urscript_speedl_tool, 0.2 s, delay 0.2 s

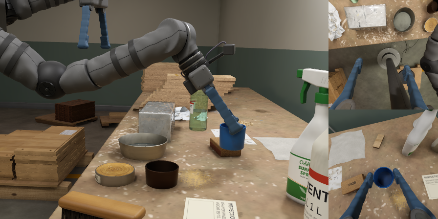R 173 185 801, 59 81 -5, -9 0 -100, 61. L -219 8 1076, 0 100 0, -32 0 -95, 124. Camera 309, 1 19 98, 100 -3 0

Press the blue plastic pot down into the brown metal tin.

speedl(in_tool([-0.146, 0.116, -0.109, 0.00, 0.00, 0.00]), a=5) # right
rq_move(150) # right
speedl(in_tool([0.000, 0.000, 0.000, 0.00, 0.00, 0.00]), a=5) # left
rq_move(0) # left
